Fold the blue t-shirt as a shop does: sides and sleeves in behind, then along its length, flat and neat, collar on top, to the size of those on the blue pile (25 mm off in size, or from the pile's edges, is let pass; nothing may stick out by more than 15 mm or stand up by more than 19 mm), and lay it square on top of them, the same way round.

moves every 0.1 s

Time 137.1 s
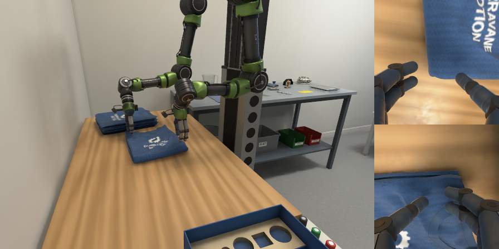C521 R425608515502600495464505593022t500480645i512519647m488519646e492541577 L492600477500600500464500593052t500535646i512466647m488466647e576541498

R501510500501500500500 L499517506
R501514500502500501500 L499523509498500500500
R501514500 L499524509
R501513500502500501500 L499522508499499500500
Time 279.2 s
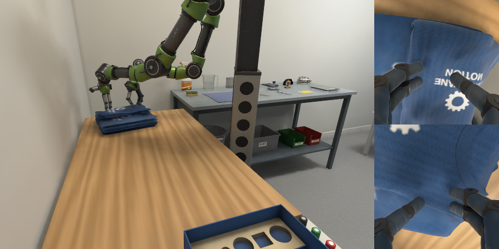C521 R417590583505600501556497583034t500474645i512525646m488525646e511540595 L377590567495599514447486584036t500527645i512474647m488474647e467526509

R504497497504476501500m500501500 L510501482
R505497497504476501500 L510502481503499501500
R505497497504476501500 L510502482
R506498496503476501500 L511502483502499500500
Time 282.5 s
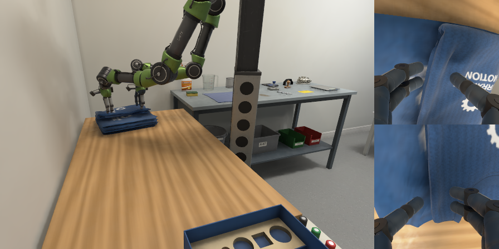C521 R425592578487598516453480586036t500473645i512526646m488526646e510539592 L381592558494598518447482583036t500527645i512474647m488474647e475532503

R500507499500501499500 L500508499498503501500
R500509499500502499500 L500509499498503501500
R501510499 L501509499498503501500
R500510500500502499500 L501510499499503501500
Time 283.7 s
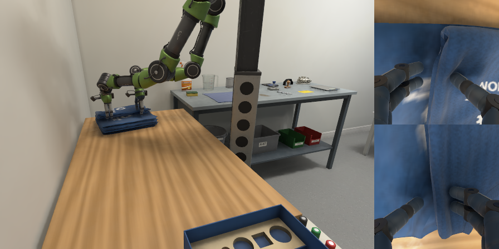C521 R425601578491598515456482588036t500473645i512526646m488526646e508539592 L381601557494599514455485588036t500527645i512474647m488474647e472530504

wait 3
Rt500499500
hold
Lt500500501
hold
Rt500501500i500499500m500499500 Lt500499501i500502500m500502500
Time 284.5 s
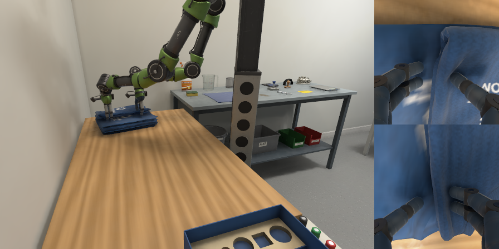C521 R425602578492598516457483588036t500473645i512526646m488526646e508539592 L381602557494599513457486589036t500527646i512474647m488474647e471529504

R501500500501500501500t500504500i500495500m500496500 L501500500501500501500t500494500i500506500m500505500
R500501501503500502500t500505500 L501500501502500502500m500505500
R500501502504500502500i500495500m500496500 L500501502504500502500t500493499i500506500m500505500
R500501503505500502500t500504500i500495500m500495500 L500500502504500502500t500494500i500506500m500505500
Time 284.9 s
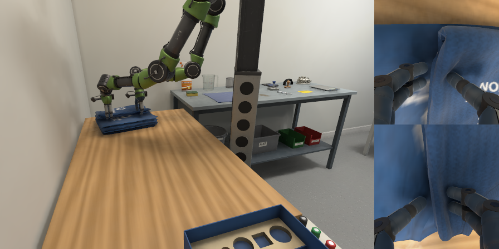C521 R424602578490598518457479588027t500478645i512522647m488523646e508539592 L381602558492598516457483589025t500521646i512480647m488479647e472530504

R500501503505500502500t500504500i500495500 L499500502505500502500t500494500i500506500m500505500
R499500503506500503500t500504500i500495500m500496500 L499500503505500502500t500494500i500506500m500505500
R499500503506501503500t500504500i500495500m500496500 L499500503505500503500t500494500i500506500m500505500
R499500503507501504500t500504500i500495500m500496500 L500500503506500503500t500494500i500506500m500505500
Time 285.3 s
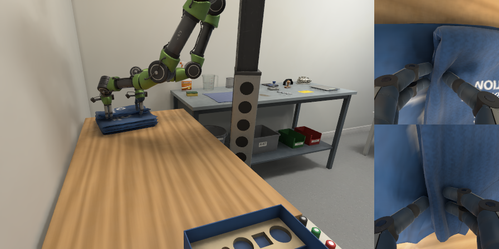C521 R424602579488596523458474587019t500482645i512517647m488518646e509539591 L380602559490597520458478588015t500516646i512486647m488484647e472530503

R500501503508500504500t500504500i500495500m500496500 L500501503507500503500t500493500i500506500m500506500
R500501503509500504500t500504500i500495500m500496500 L500501503508500504500t500493499i500507499m500506499
R500501502509500504500t500504501i500495500m500496501 L499501502507500504500t500492499i500507500m500506500
R500501502507500504500t500504500i500494499m500496500 L500501502506500503500t500497499i500506500m500506500
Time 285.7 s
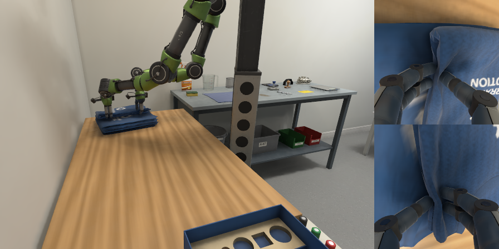C521 R424602580484593533459463584009t500487646i512513647m488514647e511539591 L380602560486595528459469586005t500512647i512491648m488488647e474531502

Rt500505500i500494499m500495500 L500501501504500502500t500498499i500507500m500506500
Rt500506500i500494500m500494500 Li500508499m500508499
Rt500503500i500494500 Lm500508499
Rt500500499i500493499m500493499 Li500504498m500508498
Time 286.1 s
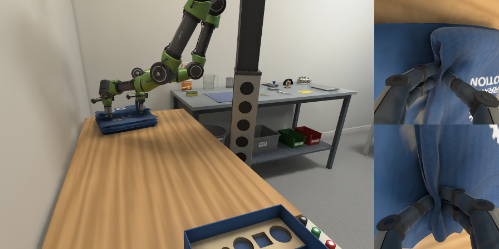C521 R423602580482592535460460583006t500488647i512511648m488512648e512540590 L380602560485594531459466585004t500515647i512495649m488493648e474532501

R500501501i500496499m500492499 Lt500490496i500508496m500507497
Ri500497498m500492499 Lt500481492i500514493m500512494
Rt500508497i500492497m500493497 Lt500474487i500520490m500518491
Rt500517493i500486494m500488494 Lt500473486i500521489m500519490
Rt500524488i500480491m500482490
Rt500524487i500480490m500481490
hold
R501501500t500523488 L501500501
R501499500 L501498501
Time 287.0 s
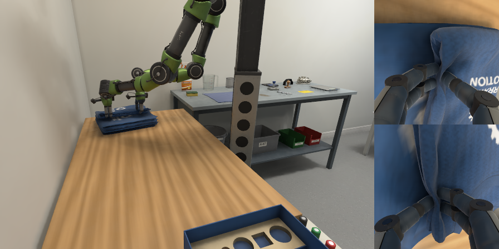C521 R423602581482592535460460583003t500489645i512508647m488509647e512540590 L380602560485594531459466585002t500513646i512495648m488494647e474532501

R502498500 L502496500
R502496499499500499500 L502495499
R502495499 L502494498
R503494498498500499500 L502493497
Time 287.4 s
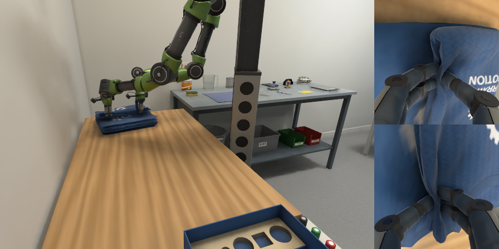C521 R423601580482592535460461583003t500489645i512508647m488509647e512540590 L380601560485594531459466585001t500513646i512495648m488494647e475532501

R503493497497499499500 L503492496
R504493496497499499500 L505492495
R504494495497499499500 L505493494
R505494495 L506495493
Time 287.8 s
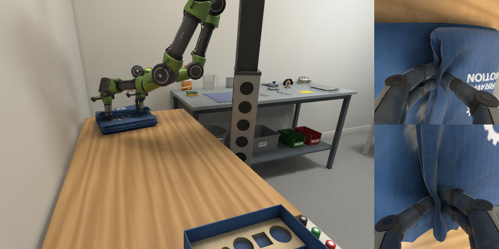C521 R424599579483593532459463583002t500490645i512508647m488509647e512540590 L381599558485594531459466585001t500513646i512495648m488495647e477533500

R505495495498500499500 L505496493
R505496495498500499500 L505496493
R504497495498500499500 L504497494
R503498495 L504497495
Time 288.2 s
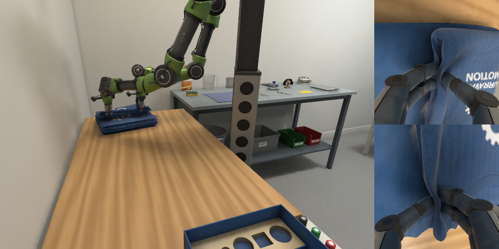C521 R425598578484594530458466584002t500490645i512508647m488509647e512540590 L382598556485594531459466585001t500513646i512495648m488495647e479534499

R503498496498500500500 L503498497
hold
L502499499
R501499500
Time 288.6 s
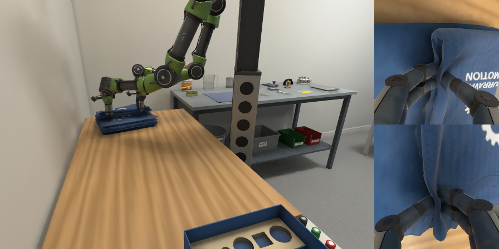C521 R426598577484594529458467585002t500490645i512508647m488509647e513540590 L383598555485594531459466585001t500513646i512495648m488495647e479535498

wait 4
R502499499 L502499499
R503499498 L503498497
R503499496500499500500 L503498496
R504498495 L504498495500499500500
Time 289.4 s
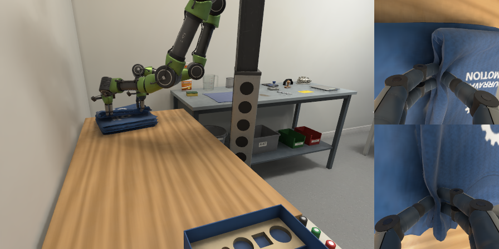C521 R426598577484594529458467585002t500490645i512508647m488509647e513540590 L383597555485594531459466585001t500513646i512495648m488495647e480535498

R504498494 L505498494
R505498494500499499500 L506498493
R506498493 L506498492500499500500
R506497493 L506497491
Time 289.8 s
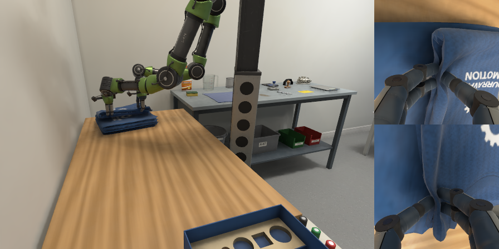C521 R427597575484594529457467584002t500490645i512508647m488509647e514540590 L384597553485594531458466584001t500513646i512495648m488495647e482536497

R506497492 L506497491
R506497492499499500500 L506497491500499500500
R506497492 L507497491
R506497492 L507498491500499500500
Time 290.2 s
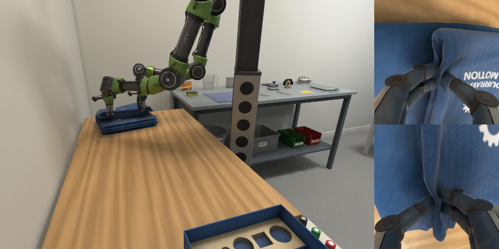C521 R429596572484595528456468584002t500490645i512508647m488509647e515540590 L386597550485594530457466584001t500513646i512495648m488495647e485537496

R506498492500499499500 L506497491
R506498493 L506498492500499500500
R505498494500499499500 L506498492
R505498495 L505498493
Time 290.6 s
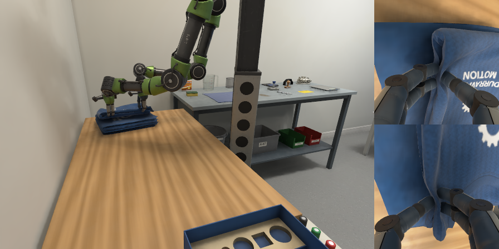C521 R430596570485595528455468584002t500490645i512508647m488509647e515541589 L387596548484594530457466583001t500513646i512495648m488495647e487538494

R504498495 L504498495
R504499496 L503498496
hold
R502499498
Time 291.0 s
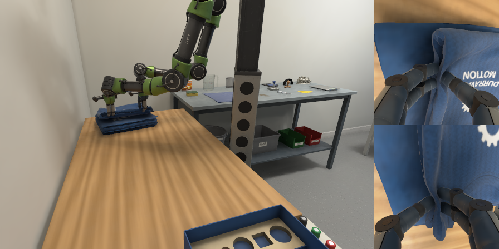C521 R431596569485595528455468584002t500490645i512508647m488509647e516541589 L388596546484594530457466583001t500513646i512495648m488495647e488539494

L502499499
hold
L502499500500499500500
hold
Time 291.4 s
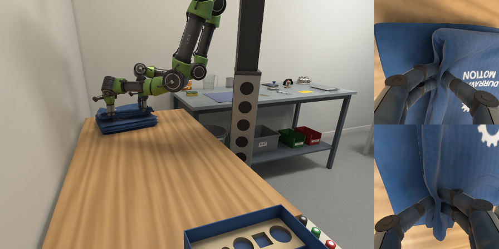C521 R431596569485595528455468584002t500490645i512508647m488509647e516541589 L388596546484594530456466583001t500513646i512495648m488495647e488539494

hold
L501499500
hold
R500499500500499500500 L500499499
R499499499 L500499497
R499499498 L499499496
